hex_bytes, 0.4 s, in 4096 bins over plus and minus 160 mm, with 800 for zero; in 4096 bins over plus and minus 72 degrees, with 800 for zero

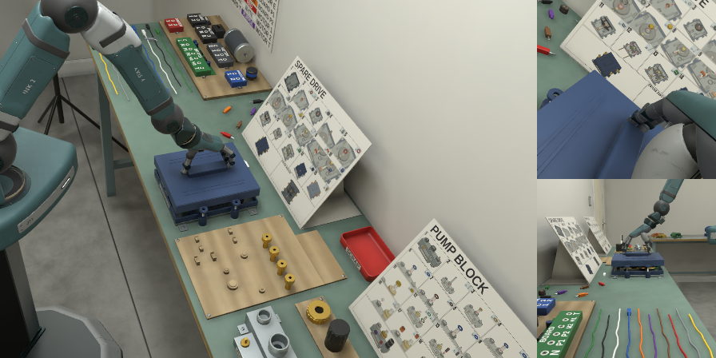R -38 1020 1155, -1 100 7, 91 -2 41, 96, tips 15 -13 122, 21 109 123, 4 107 124. Base. Camera 1109, 8 67 74, 99 -12 0

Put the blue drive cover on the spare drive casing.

7F17FF8AA8008008000B5800800800800800800800800800800800800
